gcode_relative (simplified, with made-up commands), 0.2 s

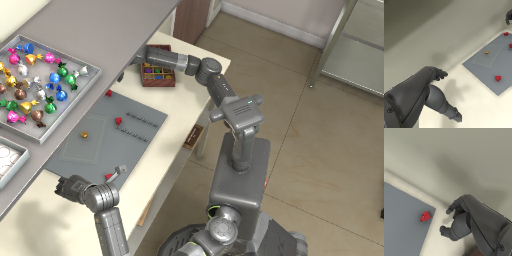R 640 -445 82, 1 -1 -100, 96 -28 1, 21, tips 15 21 124, 16 71 125, 7 43 73, -10 40 65, -21 39 59. L 495 239 267, 6 -17 -98, -94 33 -11, 96, tips 15 12 123, 21 -106 124, 4 -106 125, -13 -107 122, -28 -104 102. Base. Camera 157 868 1495, 5 -63 -77, -96 -24 13

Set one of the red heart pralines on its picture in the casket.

T1 G91 G1 X5.9 Y25.7 Z-10.2 A-0.3 B-0.2 C5.3 S17.7
T1 M100 (thumb) -0.3 1.7 -0.3
T1 M100 (index) -0.1 -2.9 -0.3
T1 M100 (middle) -0.5 0.0 -1.4
T1 M100 (ring) 0.1 0.3 -1.2
T1 M100 (little) 0.5 0.5 -1.2
T2 G91 G1 X0.1 Y0.4 Z-0.1
